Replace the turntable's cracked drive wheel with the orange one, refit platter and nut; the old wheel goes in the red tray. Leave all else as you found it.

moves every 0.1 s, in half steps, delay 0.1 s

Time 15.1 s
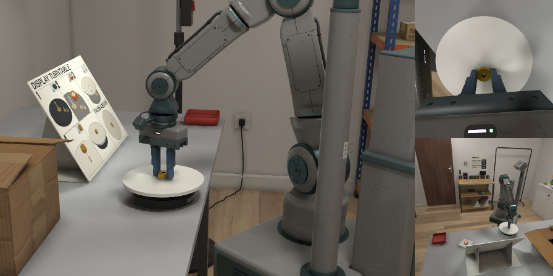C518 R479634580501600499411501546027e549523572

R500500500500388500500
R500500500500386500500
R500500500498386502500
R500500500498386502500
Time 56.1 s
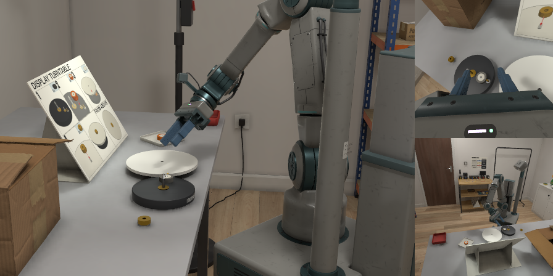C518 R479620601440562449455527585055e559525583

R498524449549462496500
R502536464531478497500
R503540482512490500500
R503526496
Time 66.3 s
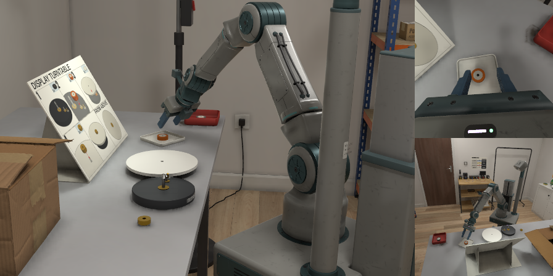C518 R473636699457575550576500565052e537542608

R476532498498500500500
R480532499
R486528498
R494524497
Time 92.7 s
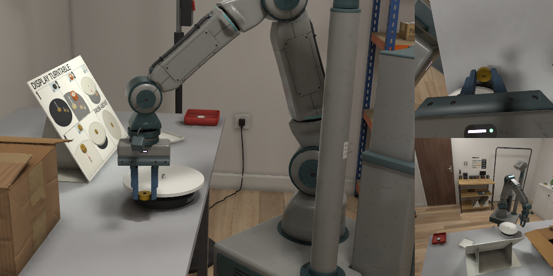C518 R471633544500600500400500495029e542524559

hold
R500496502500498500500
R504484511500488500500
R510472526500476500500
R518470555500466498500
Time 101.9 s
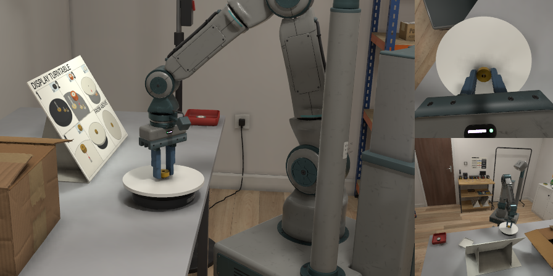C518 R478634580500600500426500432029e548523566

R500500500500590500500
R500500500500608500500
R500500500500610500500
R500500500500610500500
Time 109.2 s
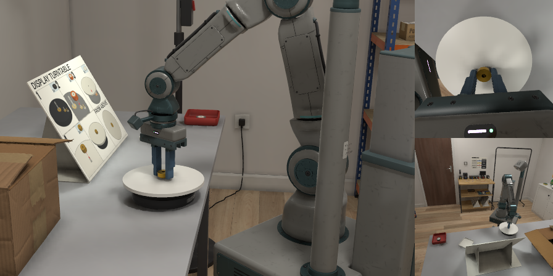C518 R478634580501600500428501570029e547523564

R498500500502612502500
R498500500502612502500
R498500500500612500500
R498500500500612500500
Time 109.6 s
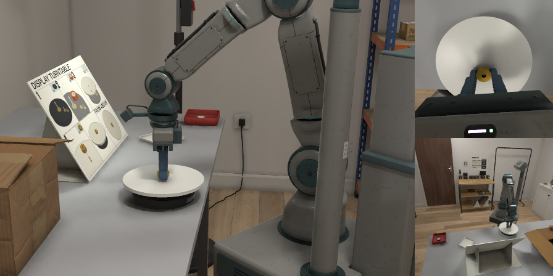C518 R478634580501600500504500600029e546523563

R498500500502612500500
R498500500502612502500
R500500500502610502500
R500500500500610500500
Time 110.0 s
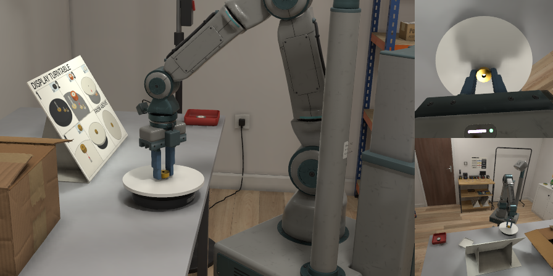C518 R478634580501600500571500571029e546523562

R500500500500612500500
R500500500500612500500
R500500500500612500500
R500500500500612500500
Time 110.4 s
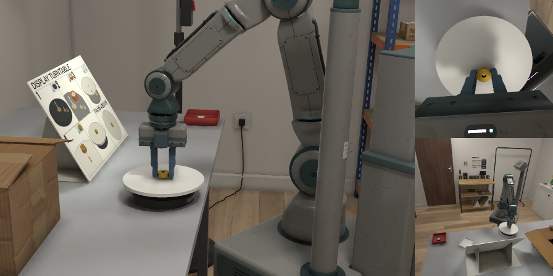C518 R478634580501600500599499484029e546523561

R500500500500612500500
R500500500500612500500
R500500500500612500500
R500500500502612500500
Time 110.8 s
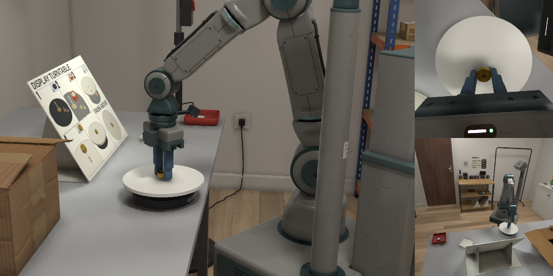C518 R478634580501600500562499421029e546523560

R500500500502586500500
R500500500500540500500
R500500500500510500500
hold
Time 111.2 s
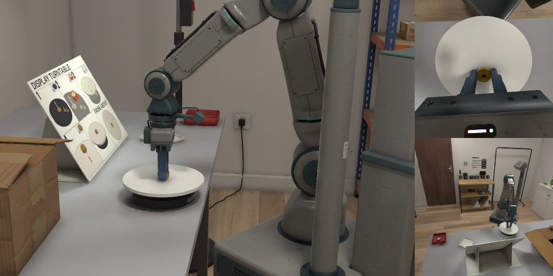C518 R478634580501600500496500400029e545523560

hold
R500498500500500500515
R500498500500500500509
hold
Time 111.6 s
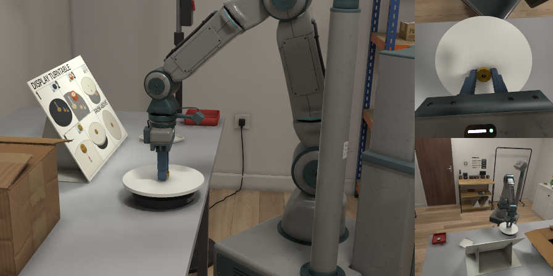C518 R478634580501600500495500400030e545523560

R500500500
R500500500500474500500
R500500500500428500500
R500500500500398500500
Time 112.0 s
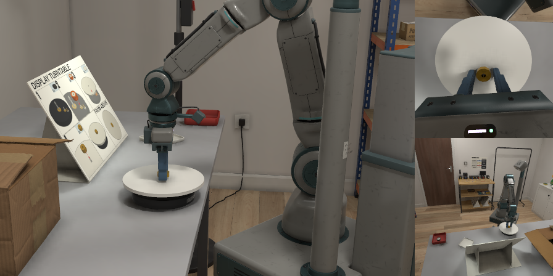C518 R478634580501600500511500401038e545523560

R500500500500388500500
R500500500500388500500
R500500500500388500500
R500500500500386500500
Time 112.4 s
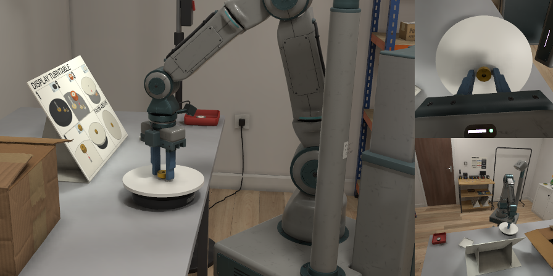C518 R478634580501600500581500441038e546523560

R500500502500386500500
R500500500500388500500
R500500500500388500500
R502500500500388498500
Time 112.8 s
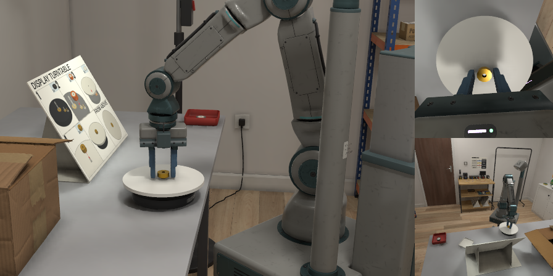C518 R478634580500600500597500523038e546523561

R502500500500386498500
R500500500498386500500
R500500500498388500500
R500500500500388500500
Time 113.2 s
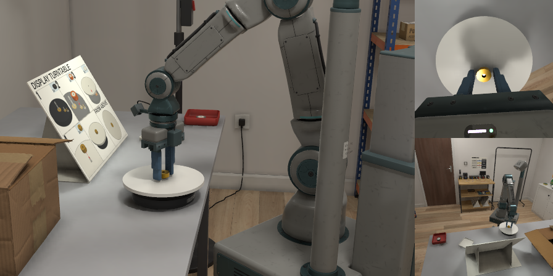C518 R478634580500600500546500589038e546523562

R500500500500386500500
R500500500500386500500
R500500500500388500500
R500500500500388500500
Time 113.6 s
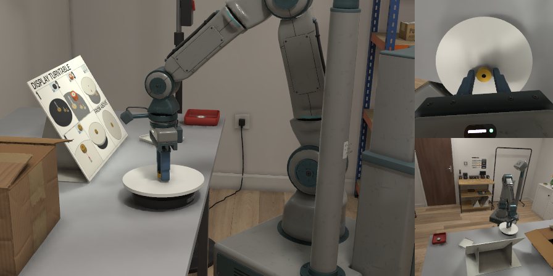C518 R478634580500600500473501596038e547523563

R500500502500388500500
R500500500502386500500
R500500500500386500500
R500500500500414500462
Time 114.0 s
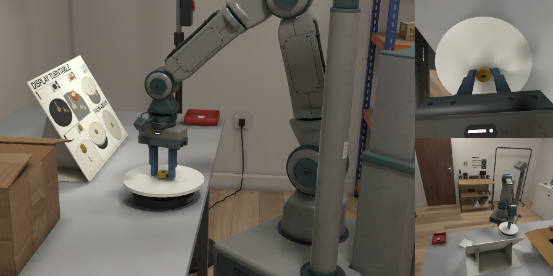C518 R478634580500600500406500533038e547523564

R500500500500458500500
hold
hold
R500498500500526500500
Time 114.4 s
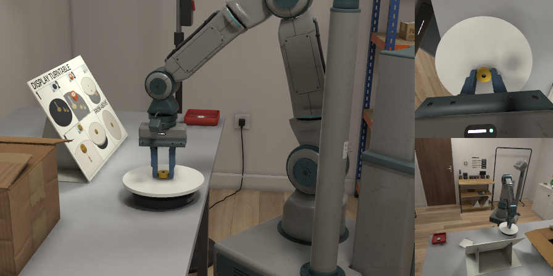C518 R478634580501600500400501504029e547523565

R500498500500572500500
R500498500500604500500
R500498500500612500500
R498498500500612500500
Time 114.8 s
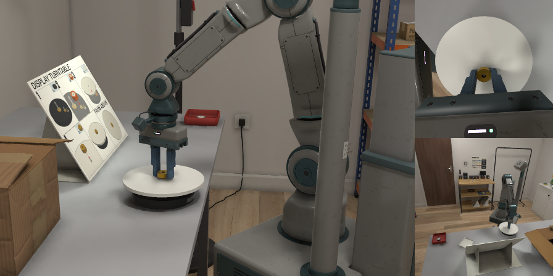C518 R478634580501600500418501557029e547523564

R498498500500614500500
R498498500502614500500
R498498500502612500500
R498498500500612502500
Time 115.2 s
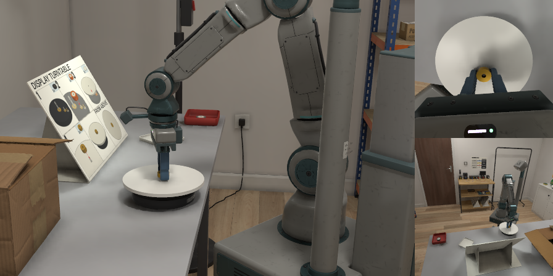C518 R479635580501600500490500599029e546523563

R498498500500614502500
R498498500502614500500
R498498500502612500500
R498498500500612502500
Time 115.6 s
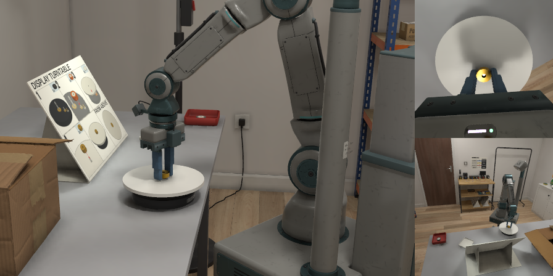C518 R479635580501600500568500573029e546523563

R500498500500614502500
R500498500500614500500
R500498500500612500500
R500498500502612500500
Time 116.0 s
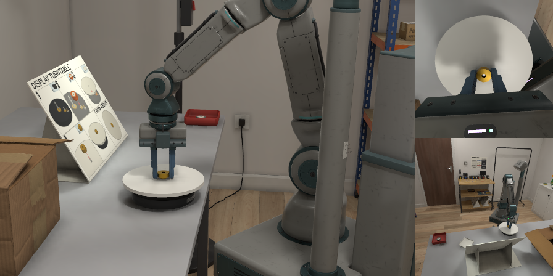C518 R478635580501600500600499496029e546523562

R500498500502614500500
R500498500500614500500
R500498500500614502500
R500498500500612502500
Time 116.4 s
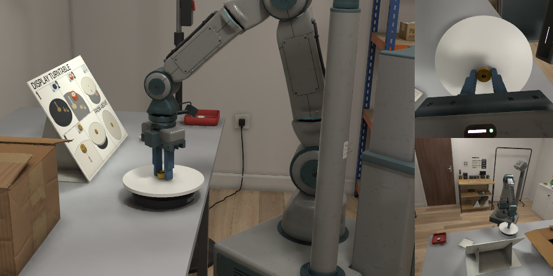C518 R478635580501600500563499422029e546523561

R500498500500612500500
R500498500500588500500
R500498500500542500500
hold
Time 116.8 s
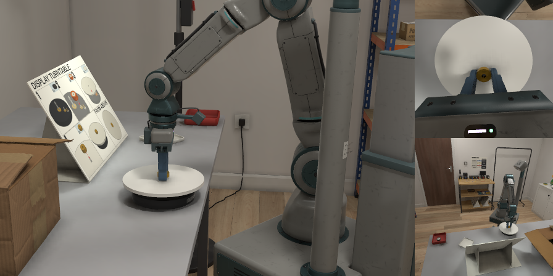C518 R478635580500600500497500400029e545523560

R500498500500502500500
hold
hold
R500498500500500500515
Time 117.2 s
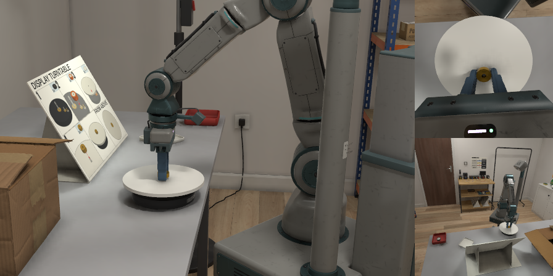C518 R478635580500600500495500400029e545523560

R500498500500500500509
hold
hold
R500500500500474500500
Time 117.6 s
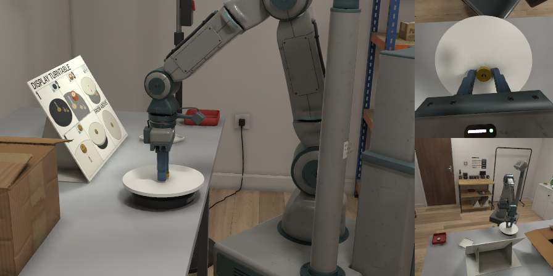C518 R478634580500600500495500400038e545523560

R500500500500428500500
R500500500500398500500
R500500500500388500500
R500500500500386500500
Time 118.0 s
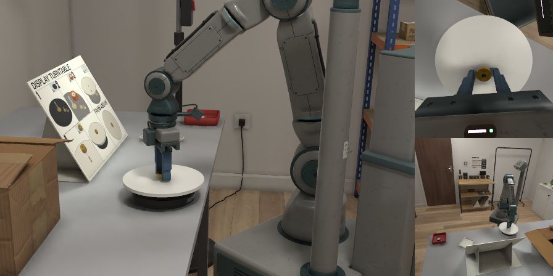C518 R478634580500600500549500413038e546523560

R500500500500388500500
R500500500500388500500
R502500500500386500500
R502500500500386500500
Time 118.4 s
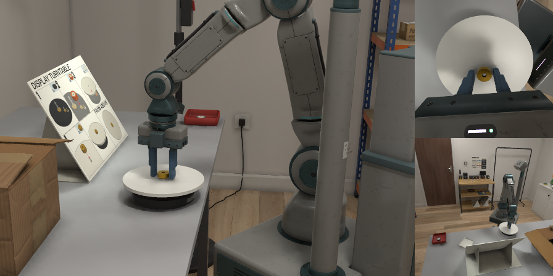C518 R478635580500600500598500481038e546523561

R500500500500388500500
R500500500500388498500
R500500500500386498500
R500500500500386500500
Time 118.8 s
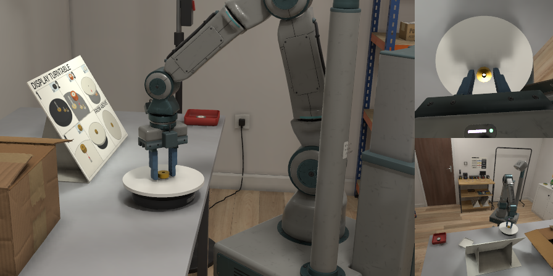C518 R478635580501600500579499561038e546523562

R500500500500388500500
R500500500500388500500
R500500502500388500500
R500500502500388500500
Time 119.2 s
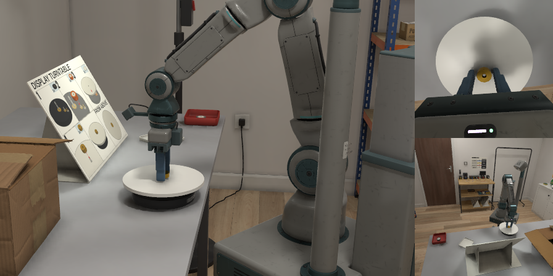C518 R478635580500600500505500600038e547523563

R500500500500386498500e498500498
R500500500500386498500
R500500498500388500500
R502500500500388500500
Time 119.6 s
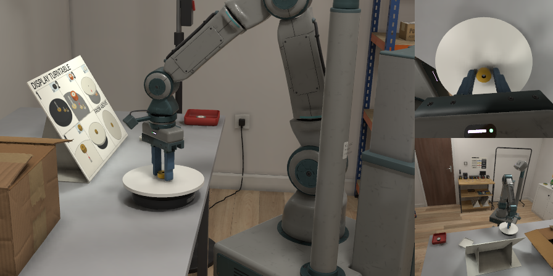C518 R478635580501600500428501569038e546523563

R500498500500386500500
R500500500500412500462
R500500500500458500500
hold
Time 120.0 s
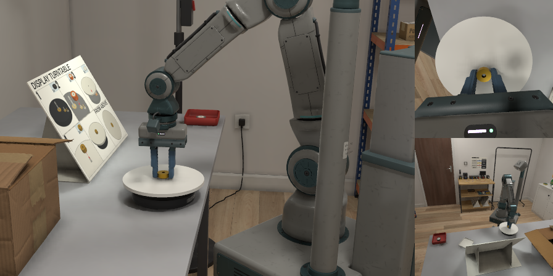C518 R478634580501600500400501509028e547523564

hold
R500500500500526500500
R500500500500572500500
R500500500500604502500
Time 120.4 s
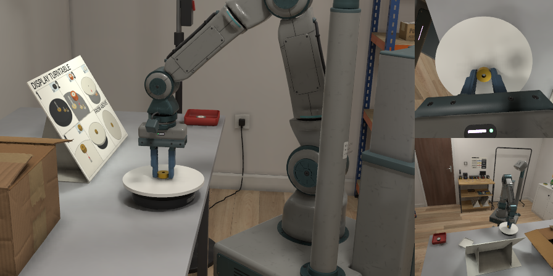C518 R478634580501600500402501519028e547523564

R500500500500614502500
R500500500500614500500
R500500500500614500500
R500500500500614500500
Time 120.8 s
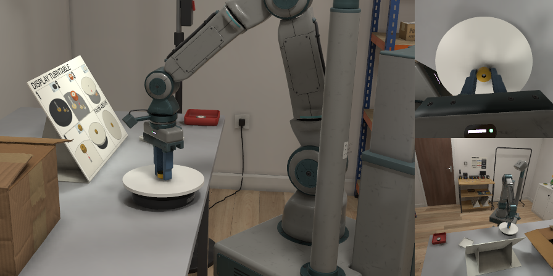C518 R478635580501600500441500581028e546523563

R500500500500614500500
R500500500500614500500
R500500500500614500500
R500500500500614500500
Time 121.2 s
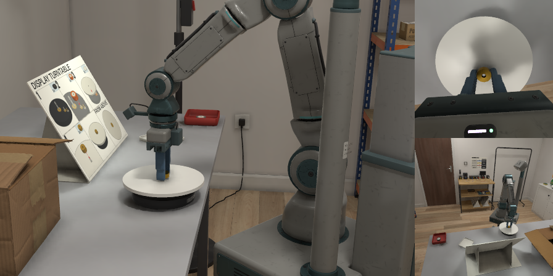C518 R478635580501600500523500597028e546523562

R500500500502614500500
R500500500502614500500
R500500500500614500500
R500500500500614500500
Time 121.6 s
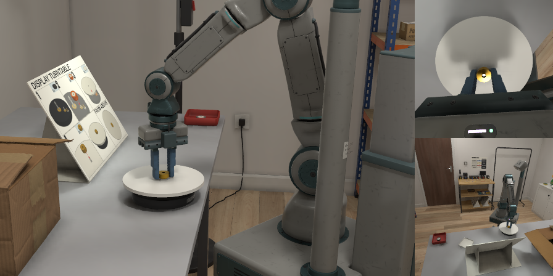C518 R478635580500600500593500536028e546523562

R500500500500614500500
R500500500500614500500
R500500500500614500500
R498500500500614500500
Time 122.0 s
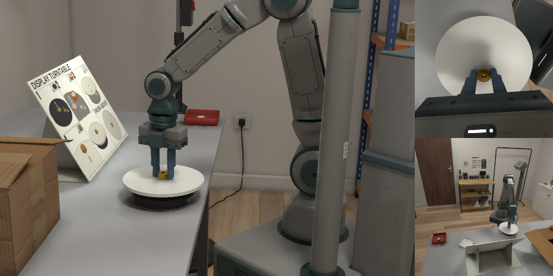C518 R478635580501600500588499452028e546523561

R498500500500614500500
R500500500500588500500
R500500500502542500500
R500500500502512500500
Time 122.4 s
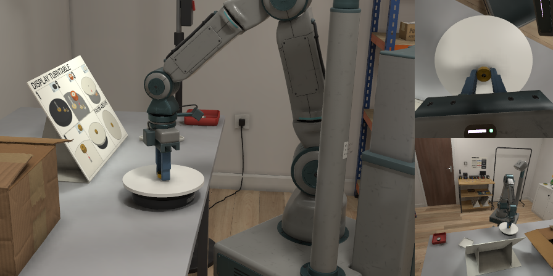C518 R478635580501600500536499407027e545523560

hold
hold
R500500500500524500500
R500500500500544500500
